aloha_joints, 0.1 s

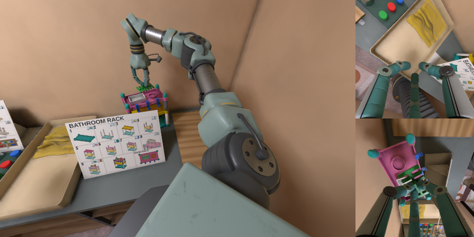R joints 111 51 -102 61 -125 125 40, 557 -470 355, -1 0 -100, -26 97 0, 2, tips 0 -8 146, 11 6 147, -6 2 146. L joints 93 24 -81 48 -108 89 -64, 722 172 312, 28 -37 -89, 44 -77 46, 21, tips 0 19 146, 16 -9 147, -16 -9 147. Torso joints 483. Base. Head -56 43. Camera 74 -70 674, 41 -60 -69, -83 -56 0
[1.626, 0.425, -1.415, 0.831, -1.879, 1.561, -1.111, 0.15, 0.000, 0.019, 0.146, 0.016, -0.009, 0.147, -0.016, -0.009, 0.147, 1.930, 0.894, -1.774, 1.064, -2.178, 2.183, 0.705, 0.02, 0.000, -0.008, 0.146, 0.011, 0.006, 0.147, -0.006, 0.002, 0.146, 0.483, 0.000, 0.000, 0.000, -0.973, 0.756]

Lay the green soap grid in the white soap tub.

[1.626, 0.426, -1.415, 0.835, -1.879, 1.561, -1.108, 0.15, 0.000, 0.019, 0.146, 0.016, -0.009, 0.147, -0.016, -0.009, 0.147, 1.851, 0.717, -1.748, 0.766, -2.165, 2.132, 0.735, 0.00, 0.000, 0.000, 0.142, -0.002, -0.003, 0.140, 0.005, -0.002, 0.139, 0.483, 0.000, 0.000, 0.000, -0.973, 0.756]
